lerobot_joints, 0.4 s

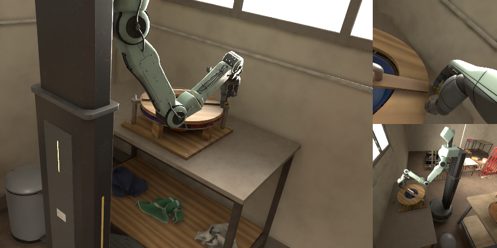R joints 17 26 103 21 -97 -27, 669 -89 173, 0 0 -100, 95 32 0, 32, tips 20 19 149, 20 87 149, 8 53 89, -13 48 80. Torso joints 610. Base. Camera -692 -755 777, 76 48 -45, 58 -80 13
{"j1.pos": 17.0, "j2.pos": 26.1, "j3.pos": 103.0, "j4.pos": 20.6, "j5.pos": -97.3, "j6.pos": -27.1, "grip.pos": 28, "thumb_x.pos": 19.6, "thumb_y.pos": 18.9, "thumb_z.pos": 149.0, "index_x.pos": 20.1, "index_y.pos": 87.4, "index_z.pos": 149.4, "middle_x.pos": 8.3, "middle_y.pos": 52.7, "middle_z.pos": 89.2, "ring_x.pos": -13.5, "ring_y.pos": 48.3, "ring_z.pos": 79.6, "t1.pos": 610.2, "forward.pos": 0.0, "left.pos": 0.0, "turn_left.pos": 0.0}

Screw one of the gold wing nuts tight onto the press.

{"j1.pos": 20.2, "j2.pos": 28.3, "j3.pos": 99.3, "j4.pos": 22.2, "j5.pos": -96.5, "j6.pos": -30.0, "grip.pos": 31, "thumb_x.pos": 19.7, "thumb_y.pos": 18.9, "thumb_z.pos": 149.0, "index_x.pos": 19.6, "index_y.pos": 94.6, "index_z.pos": 150.2, "middle_x.pos": 8.2, "middle_y.pos": 52.6, "middle_z.pos": 89.0, "ring_x.pos": -13.5, "ring_y.pos": 48.4, "ring_z.pos": 79.4, "t1.pos": 610.2, "forward.pos": 0.0, "left.pos": 0.0, "turn_left.pos": 0.0}
